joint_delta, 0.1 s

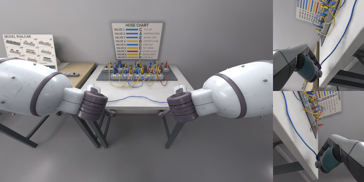R joints 148 48 -130 141 30 -107 84, 621 -285 895, 22 -67 -71, 96 1 29, 0, tips 20 45 152, 25 72 154, 8 55 79. L joints 149 47 -131 140 32 -107 87, 623 282 896, 21 67 -71, -96 -1 -29, 0, tips 20 -43 152, 24 -70 154, 8 -55 79. Torso joints 312. Base. Head 0 40. Camera 253 -1 1272, 77 0 -64, 0 -100 0

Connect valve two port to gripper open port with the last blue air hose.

R519517564476572586466500t506519494i503482493m500501499 L499568577470532596429500t505480493i503519492m500500500 B500500500
